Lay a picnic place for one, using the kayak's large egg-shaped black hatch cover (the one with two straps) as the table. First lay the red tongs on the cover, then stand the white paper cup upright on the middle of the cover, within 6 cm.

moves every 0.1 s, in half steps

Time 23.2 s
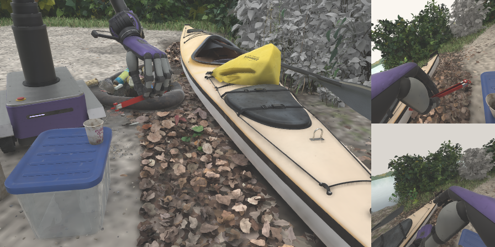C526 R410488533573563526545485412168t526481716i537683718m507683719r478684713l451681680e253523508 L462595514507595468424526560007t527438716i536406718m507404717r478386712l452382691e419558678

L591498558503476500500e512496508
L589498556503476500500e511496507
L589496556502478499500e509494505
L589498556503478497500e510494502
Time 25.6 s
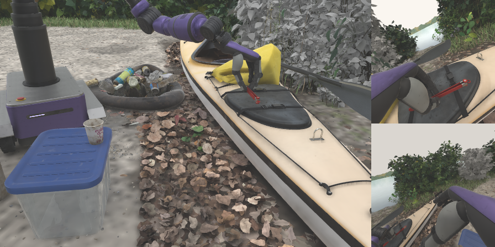C526 R410488533573563526545485412168t526481716i537682718m507683719r478684713l451681680e253523508 L577614583512598482402509483007t527438716i536406718m507405717r478386712l452382691e446542680

L518562516501490494500
L505552506502492493500
L497538500i500507498m500504498
L496526498
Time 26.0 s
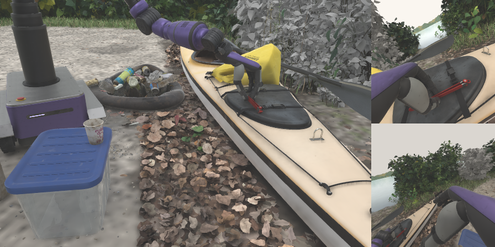C526 R410488533573563526545485412168t526481716i537683718m507683719r478684713l451681680e253523508 L579625584515598484403511479007t527439716i537406718m507405717r478386712l452382691e445543675

L498512501500498497500
hold
L497504500
hold
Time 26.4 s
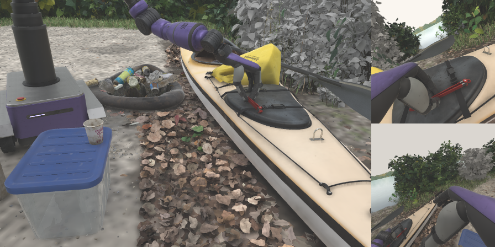C526 R410488533573563526545485412168t526481716i537682718m507683719r478684713l451681680e253523508 L579625584516597484403512478007t527439716i537406718m507405717r478386712l452382691e444543674

Lt501493498i499504498m500502499
Lt500498500i500501500m500501500
Lt500501500i500499500m500499500r500499500l500499500
Lt500502500i500498500m500498500r500497500l500497500
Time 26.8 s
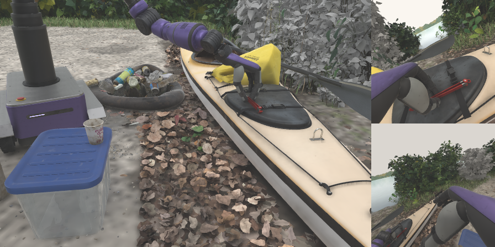C526 R410488533573563526545485412168t526481716i537682718m507683719r478684713l451681680e253523508 L579625584516597484403512478010t526441717i537405719m507404717r478385712l452381691e444543674

Lt500503500i500497500m500497500r500496500l500496500
Lt500503500i500496500m500496500r500495500l500495500
Lt500513500i500480501m500483501r500489500l500489500
Lt500524500i500469500m501471501r500483501l500483500
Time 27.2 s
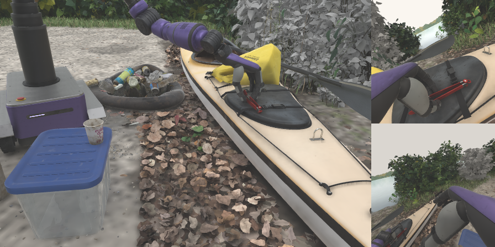C526 R410488533573563526545485412168t526481716i537682718m507683719r478684713l451681680e253523508 L579625584516597484403512479037t526453717i537389719m507390718r478375712l452371691e444543674

Lt501534499m501464500r500476501l500477500
Lt501537498i500475500m501473500r500475500l499476500
Lt500516500m501471499r500478500
L498500501t499497501m500492501r500484499l500497499
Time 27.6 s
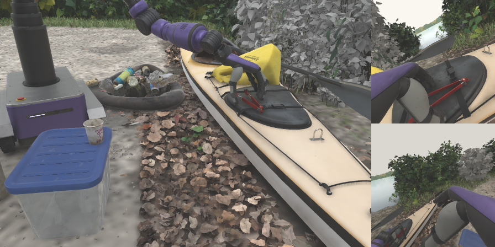C526 R410488533573563526545485412168t526481716i537682718m507683719r478684713l451681680e253523508 L579626584516597484403512478106t527489716i537360719m508354718r478347713l451343691e444543674

Lr500491499l500503500
Lt500493500m499508501r500499500l501507500
Lm499507501r500507501l499502499
Lm499507501r500510501l499500498
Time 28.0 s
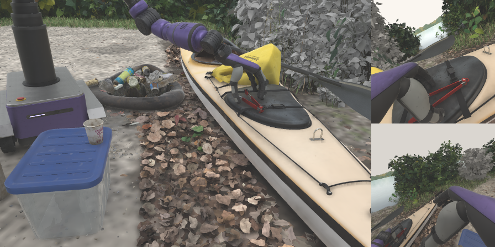C526 R410488533573563526545485412168t526481716i537682718m507683719r478684713l451681680e253523508 L579625584516597484403512479095t526478717i537358719m507355719r478344713l452353692e444543674

Lm499506500r500510500l499499499
Lm500505500r500508500l500501499
L497498503m500504500r500507500
L496470501499500498500r500505500
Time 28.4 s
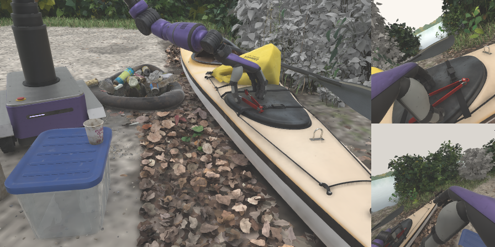C526 R410488533573563526545485412168t526481716i537683718m507683719r478684713l451681680e253523508 L579625584516597484403512479093t526478717i537358719m507359719r478354713l452354691e444543674

L496438498499500496500
L488408492501502492500m500498500
L475400485502504493500m500497500e503496510
L453414474502510496500
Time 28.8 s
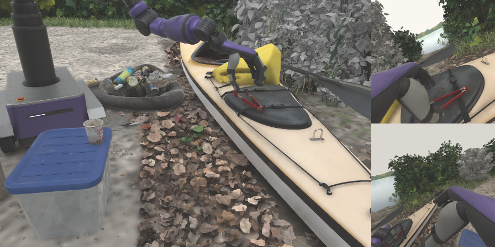C526 R410488533573563526545485412168t526481716i537682718m507683719r478684713l451681680e253523508 L575606582523596483404520480093t526478717i537358719m507359719r478357713l452353691e442545680

L437428461500516497500
L420450452500520500500
L413468447500522500500
L409482445498522501500e484512505
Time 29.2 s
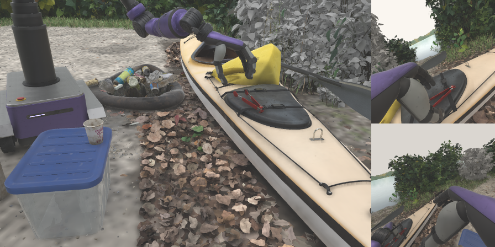C526 R410488533573563526545485412168t526481716i537682718m507683719r478684713l451681680e253523508 L556596571523595481403523494094t526478717i537358719m507358719r478357713l452353691e438548686

L408490446497522503500e487510506
L408492443497522505500e484510503
L408494443497524505500e485508497
L408494443497524503500e486508496
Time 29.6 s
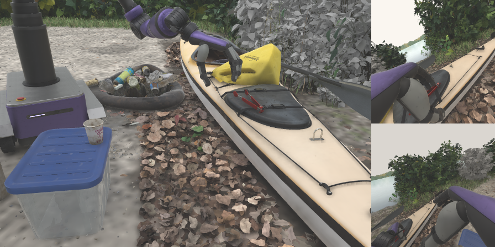C526 R410488533573563526545485412168t526481716i537682718m507683719r478684713l451681680e253523508 L536595559519595476403522510094t526478717i537358719m507358719r478357713l452353691e433551690

L406494445497522503500e488508494
L406494445498522504500
L406492445498522504500
L406490445497522505500
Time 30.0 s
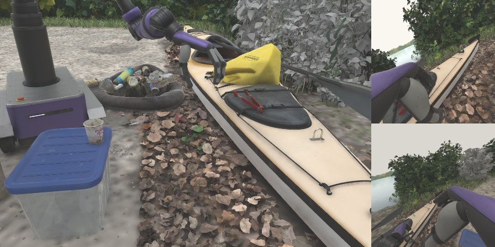C526 R410488533573563526545485412168t526481716i537682718m507683719r478684713l451681680e253523508 L515594547515595473406522525094t526478717i537358719m507358719r478357713l452353691e429554691

L406492445495522504500e493504485
L408494443497522503500
L409494445498522504500
L408494443498522504500
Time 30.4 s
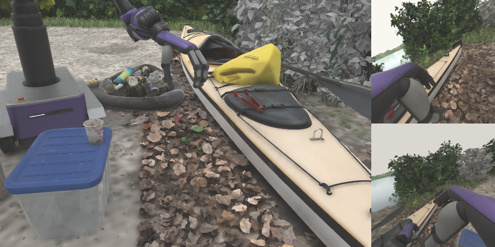C526 R410488533573563526545485412168t526481716i537683718m507683719r478684713l451681680e253523508 L494593535509595470410521539094t526478717i537358719m507358719r478357713l452353691e425555689

L406494445498520504500e495504471
L405494443497520505500
L409494445497520505500
L409494445498520504500
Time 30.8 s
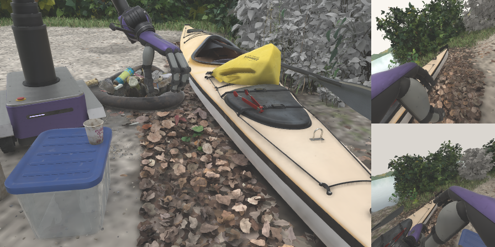C526 R410488533573563526545485412168t526481716i537683718m507683719r478684713l451681680e253523508 L473593522503595469416520551094t526478717i537358719m507358719r478357713l452353691e423557684

L408494443498520504500e494502458
L408494443499518506500e496500457
L409494445498518507500
L408494446497520505500
